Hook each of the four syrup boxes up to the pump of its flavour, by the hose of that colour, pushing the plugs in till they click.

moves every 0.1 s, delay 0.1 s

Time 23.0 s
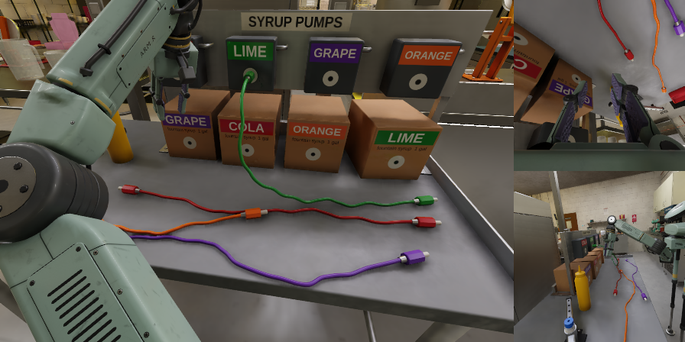C535 R449550383470592524422491438040e443543298

R471535494501482498500e484512487
R470535493501482499500e485507484
R469534492502482499500e485509486
R468534492502481499500e486514489
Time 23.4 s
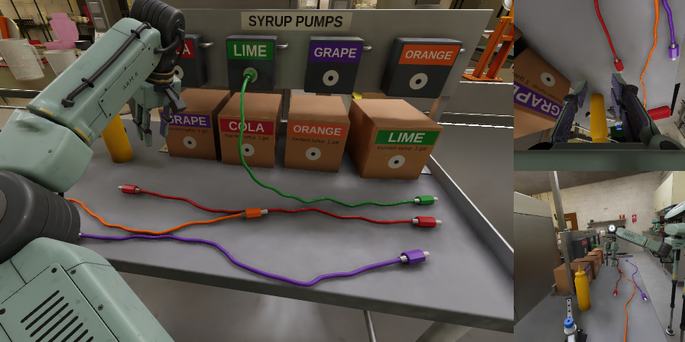C535 R436566380466593517442494419040e436548292

R469533493502482499500
R471531493502483499500e489514490
R472529493502484499500e492504489
R476526494502486499500e494502490
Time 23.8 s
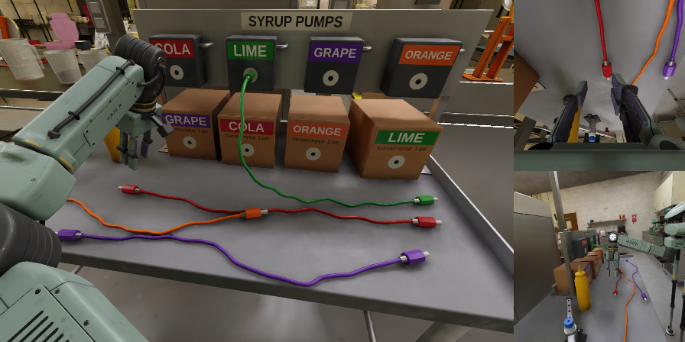C535 R423580377464593511465498406040e430554288

R482520496502489500500
R488514497501493500500
R493508498500496500500
R497503499500498500500
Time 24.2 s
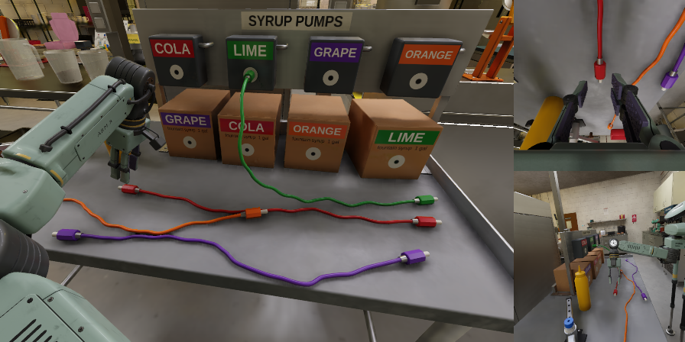C535 R416588375463593507480500402040e428556285

hold
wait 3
R500504500
R500510500
R501517500
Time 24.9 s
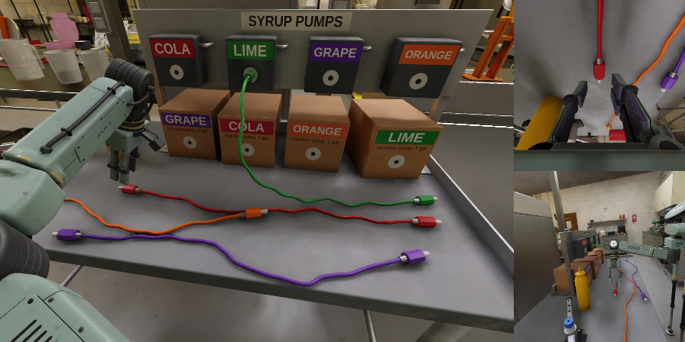C535 R415589375463593507480500402040e428557285

R501522501
R501523501500499500500
R501520500e497508499
R500514500e498504498
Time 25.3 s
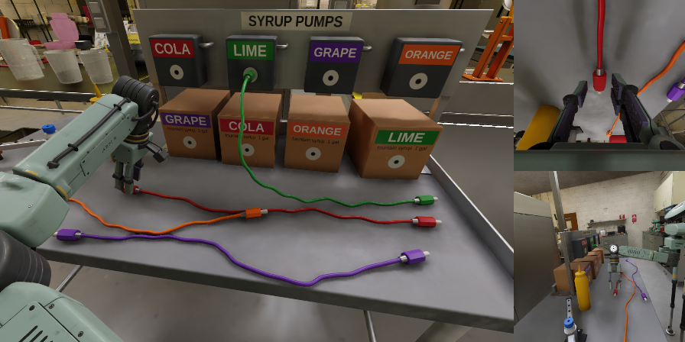C535 R416598376463593507481500402040e426562284

R500508500
R500504500
hold
hold
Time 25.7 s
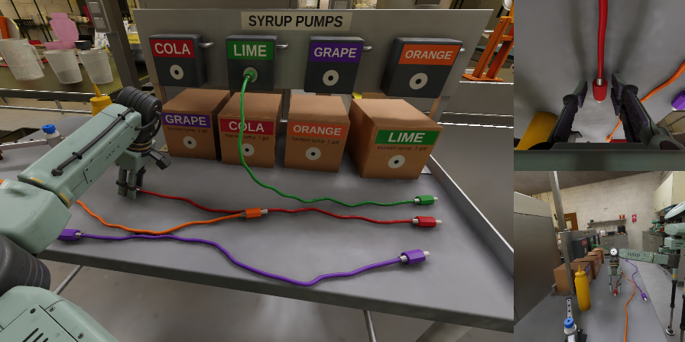C535 R416601376463593507481500402040e426563284

R500500500500500500460
hold
hold
hold
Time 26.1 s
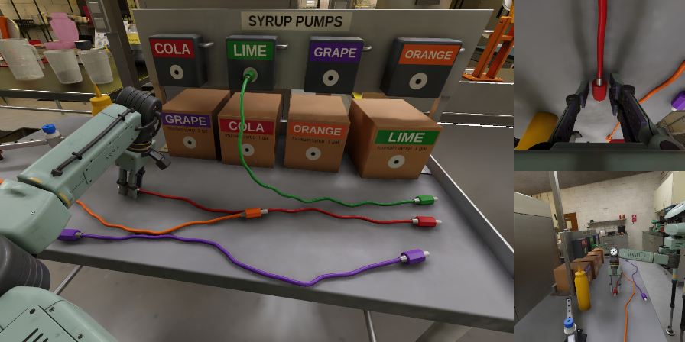C535 R416601376463593507481500402030e426563284

hold
hold
hold
hold
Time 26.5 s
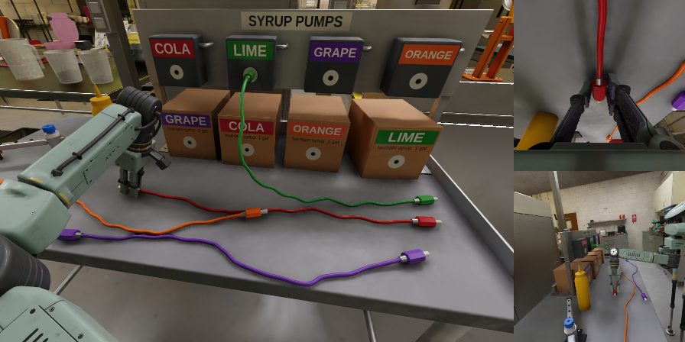C535 R416601376463593507481500402024e426563284

hold
hold
R500493500
R500484500500501500500
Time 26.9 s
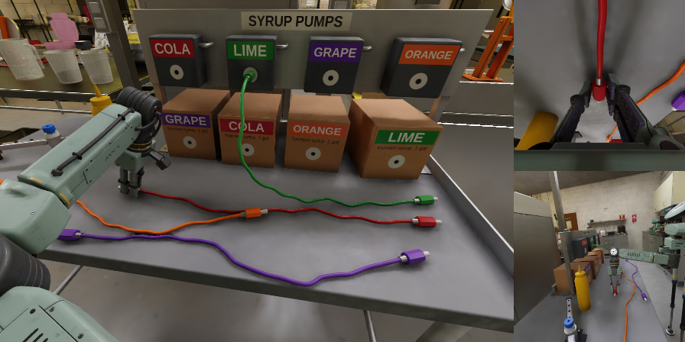C535 R416601376463593507481500402024e426563284

R501475497498506500500
R502469492495511501500
R503468486493515502500e502479491
R504471480492517503500
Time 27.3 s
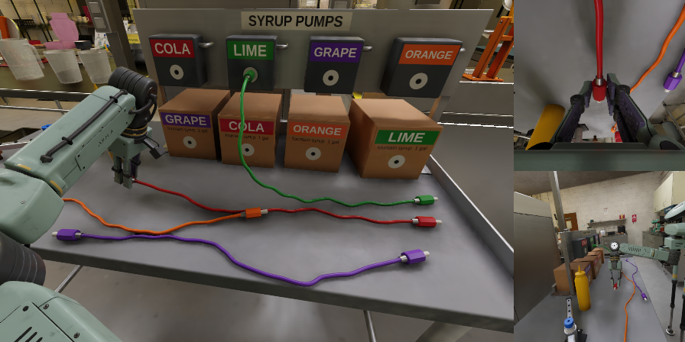C535 R417589372463593507467494406024e427556282

R505474476493517504500
R506476475493517504500
R507476481492518504500
R508475490492518504500
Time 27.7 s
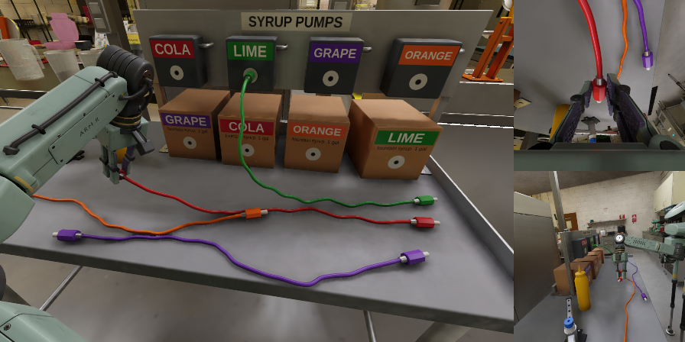C535 R419579363459591508447483417024e426552276

R511475503493517505500
R513474515494517505500
R515474521494518506500e513494522
R515475522495518507500e512499523
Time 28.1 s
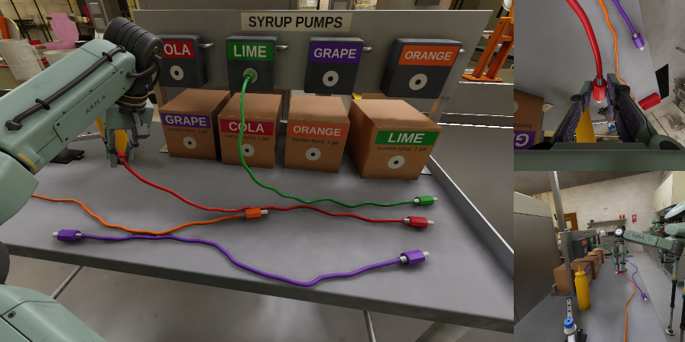C535 R425566367454588510427469439024e430545280

R514476522496518507500
R514475521496518507500e514492518
R515475521497518507500e514492516
R515476522497518508500e515488513
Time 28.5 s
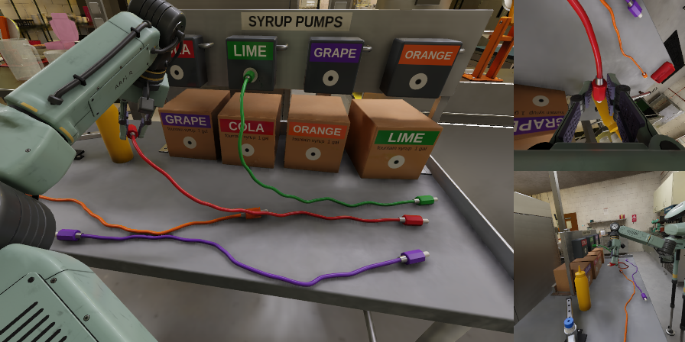C535 R430557375450585517418460459024e435543287

R514475522498518508500
R515475522498518508500
R515476523499518508500
R514477523499517508500
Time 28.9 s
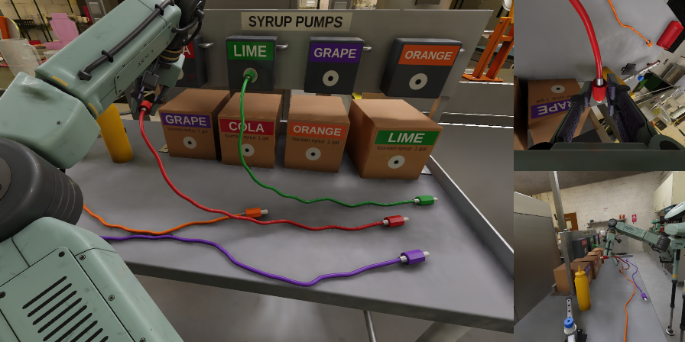C535 R437546385446580527416449484024e442539292

R514478524500517508500
R513480524500517508500
R511485522501515507500e507503511
R508489520501512506500e505506511
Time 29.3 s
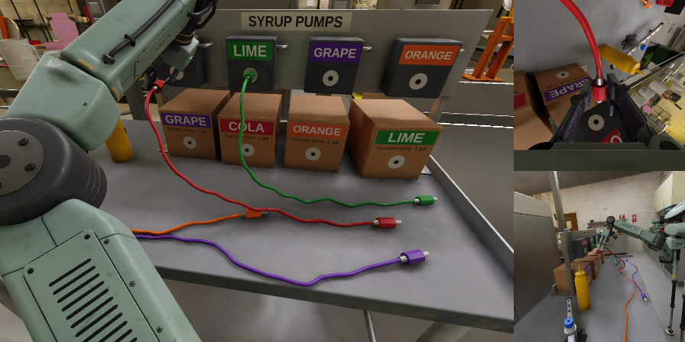C535 R442537395446574540421439505024e447536296

R504495517501507503500e505503508
R502498512501503502500
R501499506
hold
